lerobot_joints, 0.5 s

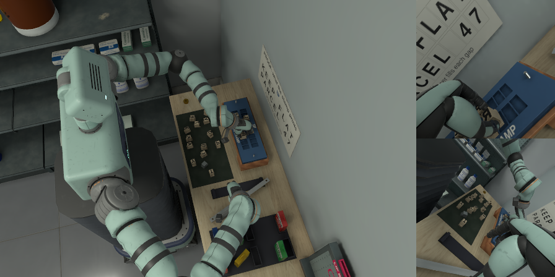R joints 57 84 -60 116 133 -62 -35, 398 -235 178, 0 0 -100, 9 100 0, 60, tips 13 -11 103, 13 88 104, 5 36 63. L joints 67 30 -69 96 61 -97 109, 521 27 95, 0 0 -100, -100 -1 0, 7, tips 13 -26 104, 13 -53 105, 5 -38 53. Torso joints 282. Base. Camera 276 -570 1321, 7 45 -89, 97 -24 -4
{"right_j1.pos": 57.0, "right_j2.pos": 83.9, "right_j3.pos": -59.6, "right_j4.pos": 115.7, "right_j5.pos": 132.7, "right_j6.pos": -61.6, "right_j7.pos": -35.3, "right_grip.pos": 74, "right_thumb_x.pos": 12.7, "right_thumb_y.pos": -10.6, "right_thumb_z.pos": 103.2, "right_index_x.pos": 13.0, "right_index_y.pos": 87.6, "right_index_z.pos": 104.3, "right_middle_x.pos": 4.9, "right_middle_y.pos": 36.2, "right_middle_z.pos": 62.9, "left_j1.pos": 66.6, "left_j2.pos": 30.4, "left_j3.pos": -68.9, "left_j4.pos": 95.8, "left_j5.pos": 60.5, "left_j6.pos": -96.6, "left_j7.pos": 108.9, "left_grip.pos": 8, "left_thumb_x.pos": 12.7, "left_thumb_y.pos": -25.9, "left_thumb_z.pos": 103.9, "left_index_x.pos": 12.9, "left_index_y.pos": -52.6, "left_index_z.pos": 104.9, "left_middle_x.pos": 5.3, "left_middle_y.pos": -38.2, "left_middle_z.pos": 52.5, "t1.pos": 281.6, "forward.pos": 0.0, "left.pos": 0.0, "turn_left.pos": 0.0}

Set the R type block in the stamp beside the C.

{"right_j1.pos": 57.0, "right_j2.pos": 83.9, "right_j3.pos": -59.6, "right_j4.pos": 115.8, "right_j5.pos": 132.7, "right_j6.pos": -61.6, "right_j7.pos": -35.3, "right_grip.pos": 75, "right_thumb_x.pos": 12.6, "right_thumb_y.pos": -10.3, "right_thumb_z.pos": 103.3, "right_index_x.pos": 13.7, "right_index_y.pos": 89.0, "right_index_z.pos": 104.3, "right_middle_x.pos": 5.0, "right_middle_y.pos": 36.2, "right_middle_z.pos": 62.7, "left_j1.pos": 65.2, "left_j2.pos": 29.6, "left_j3.pos": -69.8, "left_j4.pos": 94.3, "left_j5.pos": 57.9, "left_j6.pos": -94.5, "left_j7.pos": 108.4, "left_grip.pos": 0, "left_thumb_x.pos": 13.2, "left_thumb_y.pos": -34.7, "left_thumb_z.pos": 101.6, "left_index_x.pos": 14.2, "left_index_y.pos": -43.5, "left_index_z.pos": 102.2, "left_middle_x.pos": 5.3, "left_middle_y.pos": -38.2, "left_middle_z.pos": 52.4, "t1.pos": 281.6, "forward.pos": 0.0, "left.pos": -0.2, "turn_left.pos": 0.0}
